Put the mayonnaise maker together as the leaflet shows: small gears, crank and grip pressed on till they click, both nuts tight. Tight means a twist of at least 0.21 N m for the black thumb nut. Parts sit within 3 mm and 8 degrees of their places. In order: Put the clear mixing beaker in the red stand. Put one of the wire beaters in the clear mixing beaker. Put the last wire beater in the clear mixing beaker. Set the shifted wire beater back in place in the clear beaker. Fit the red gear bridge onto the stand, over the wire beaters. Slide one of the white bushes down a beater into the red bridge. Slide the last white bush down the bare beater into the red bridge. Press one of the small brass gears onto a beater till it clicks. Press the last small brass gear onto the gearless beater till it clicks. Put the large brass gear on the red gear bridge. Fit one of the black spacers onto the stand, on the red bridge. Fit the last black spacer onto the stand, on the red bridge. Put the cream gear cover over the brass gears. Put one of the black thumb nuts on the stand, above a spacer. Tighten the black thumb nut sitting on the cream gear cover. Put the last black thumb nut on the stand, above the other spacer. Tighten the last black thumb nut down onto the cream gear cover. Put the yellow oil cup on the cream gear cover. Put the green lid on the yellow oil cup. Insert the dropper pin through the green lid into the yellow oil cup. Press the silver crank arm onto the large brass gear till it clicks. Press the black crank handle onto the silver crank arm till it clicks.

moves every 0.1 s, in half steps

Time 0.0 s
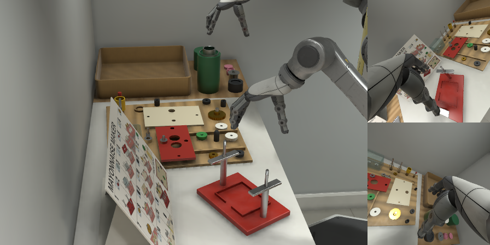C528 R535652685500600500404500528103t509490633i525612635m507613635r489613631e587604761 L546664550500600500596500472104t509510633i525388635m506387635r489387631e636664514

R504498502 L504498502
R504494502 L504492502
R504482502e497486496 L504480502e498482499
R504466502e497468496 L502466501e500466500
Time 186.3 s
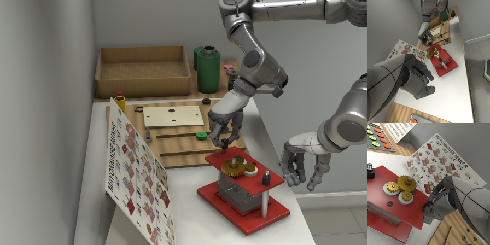C528 R526689567495600498418495444005t517536622i519566624m507548567r489546561e541629672 L563665491500600499560500420014t516465634i525434635m506434635r489434631e659638460

R504508502
R504508502
R503510499
R503510499
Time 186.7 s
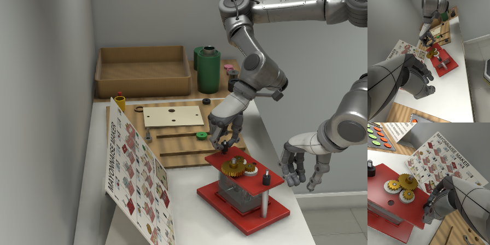C528 R526692567495600498418495444005t517536622i519566624m507548567r489546561e541631672 L563665491500600499560500420014t516465634i525434635m506434635r489434631e659638460

R502510501
R502510501
R502510501e498502495
R502506501
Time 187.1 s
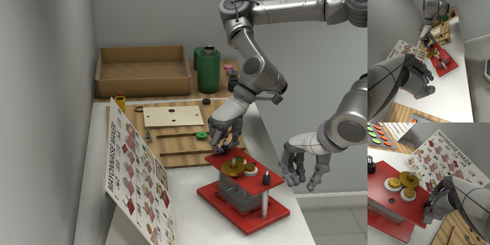C528 R526694567495600498418495444005t517536622i519566624m507548567r489546561e541632672 L563666491500600499560500420014t516465634i525434635m506434635r489434631e659639460

R502502501
hold
hold
R502500501502500501500t501504499i501495498
Rt500500501i500499500
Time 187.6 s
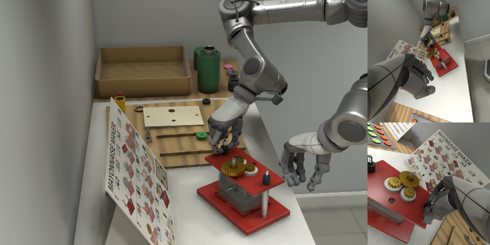C528 R526695567495600498418495444005t517536622i519566624m507548567r489546561e541632671 L563665491500600499560500420014t516465634i525434635m506434635r489434631e659639460

Rt500499500i500501500
hold
Rt500499500i500501500
Rt500499500i500501500
Rt499495500i499505500m500500501r500500501
Rt499494500i499506500m500499506r500498505
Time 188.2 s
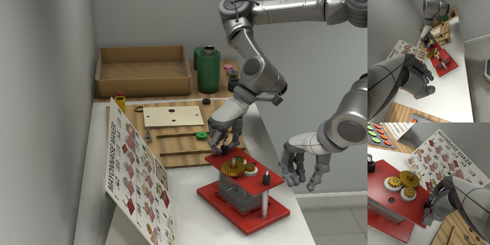C528 R526695568495600498418495444012t517531622i518571624m507548568r489546561e541632671 L563665491500600499560500420014t516465634i525434635m506434635r489434631e659639460

Rt499496500i499504500r500497507
Rm500499506r500498507
R504486500m500500505r500500505
R503464499m500500505r500500503
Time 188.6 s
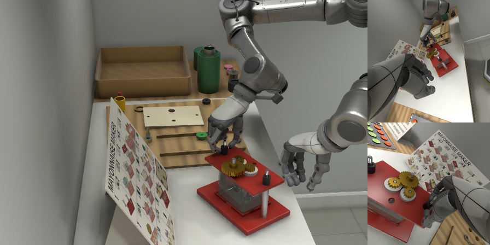C528 R526694568495600498418495444015t516529622i517573624m507547575r489543569e541632672 L563665491500600499560499420014t516465634i525434635m506434635r489434631e659639460

R496454512500508500500m500501507r500500502
R489460535500522500500m500500504
R484478552498534499500
R478494559498540499500
